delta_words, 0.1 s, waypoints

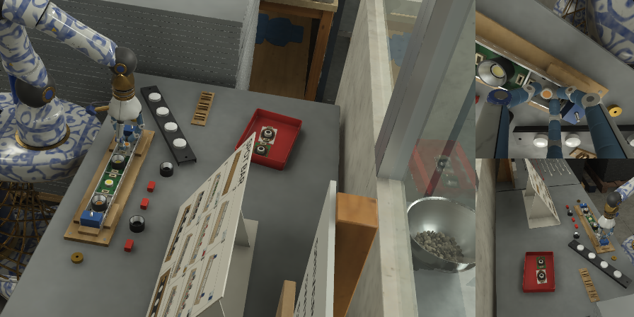R -216 1065 1286, 1 100 0, 14 0 99, 22, tips 0 -32 146, 11 5 147, -11 6 146. Base. Camera 1110, 6 65 76, 100 -10 0

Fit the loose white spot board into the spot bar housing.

R left 1 up 14 tipaway 0 open 1t500501500i500501500m501499500 B500500500
